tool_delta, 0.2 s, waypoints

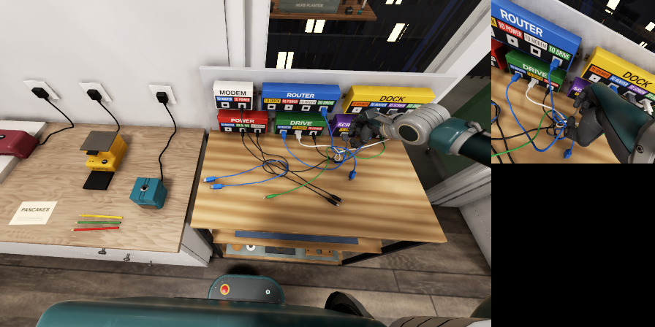R 340 512 421, -24 97 3, 15 1 99, 10, tips 18 29 106, 18 65 107, 6 43 74, -10 40 66, -21 39 59. Base. Head 3 57. Camera 664, 0 84 54, 100 0 0

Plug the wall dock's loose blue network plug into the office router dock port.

R506494512498496511499t500500500i501500500m500500499r500500500l501501499 B501500501 E499500
